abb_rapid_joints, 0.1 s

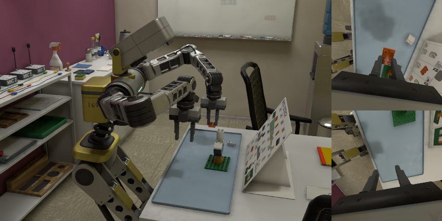R joints 114 59 -97 129 -72 93 -12, 323 -206 190, 0 0 -100, 99 -15 0, 46. L joints 112 31 -111 103 -74 77 -33, 429 112 136, 0 1 -100, 99 -16 0, 25. Torso joints 310. Base. Camera 411 -1484 742, -12 94 -33, 99 13 1
T_ROB_R: MoveAbsJ [113.6,59.4,-96.8,129.3,-72.3,93.2,-11.5], vmax, fine, tool0;
T_ROB_R: g_MoveTo 46.5;
T_ROB_L: MoveAbsJ [111.6,31.4,-111.2,103.0,-74.0,77.3,-32.7], vmax, fine, tool0;
T_ROB_L: g_MoveTo 24.6;
Set_torso [309.5];
Set_base [0.0,0.0,0.0];

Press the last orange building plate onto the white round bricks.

T_ROB_L: MoveAbsJ [111.6,23.2,-108.0,95.7,-71.1,79.6,-31.4], vmax, fine, tool0;
T_ROB_L: g_MoveTo 0.5;
Set_base [0.1,0.0,0.0];
